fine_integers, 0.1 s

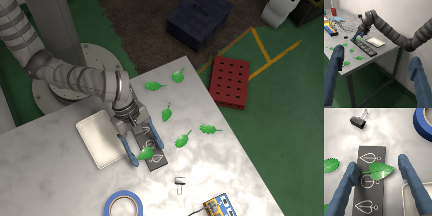R 599 -463 41, 49 -33 -81, -56 -83 0, 77. L 410 129 303, 4 -98 -19, -100 -3 -8, 124. Camera 694 -717 1029, -9 38 -92, 94 34 4
59938,-46294,4071,27027,-8248,8752,7673,41033,12900,30281,13356,-13925,11991,12400

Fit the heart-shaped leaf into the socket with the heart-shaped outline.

59668,-46673,5314,28245,-8527,8478,7673,41024,12895,30279,13353,-13927,11987,12400
